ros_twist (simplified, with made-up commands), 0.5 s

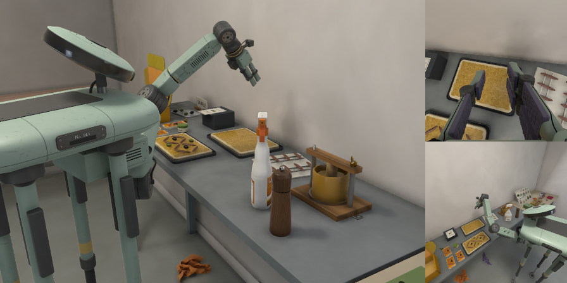R 845 37 318, 65 3 -76, -12 -98 -13, 33. Base. Camera -410 -1002 621, 66 67 -33, 70 -71 -3

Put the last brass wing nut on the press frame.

twist: {linear: {x: 0.000, y: 0.000, z: 0.000}, angular: {x: 0.00, y: 0.00, z: 0.00}}
gripper: {position: 0.033}
cmd_vel: {linear: {x: 0.088, y: 0.188}, angular: {z: 0.003}}
